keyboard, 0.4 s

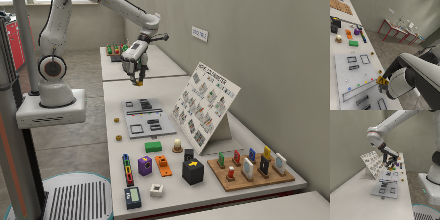R -139 413 1326, 0 100 -2, -62 -1 -79, 10, tips 22 45 176, 22 88 178, 9 64 89, -14 61 79, -31 59 72. Base. Camera 592, 0 40 92, 100 1 0

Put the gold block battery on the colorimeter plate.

> a37 f49 w64 e26 x10
